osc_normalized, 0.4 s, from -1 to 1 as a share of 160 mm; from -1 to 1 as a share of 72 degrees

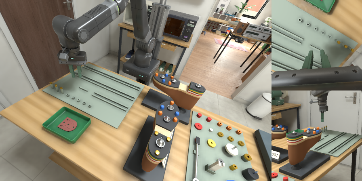R 618 -152 142, -1 0 -100, 57 -82 -1, 20. Base. Camera 982 286 541, -72 -22 -66, -42 89 15

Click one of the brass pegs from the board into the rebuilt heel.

[0.154, -0.456, -0.126, 0.001, 0.002, 0.218, 0.64, 0.000, 0.000, 0.000]
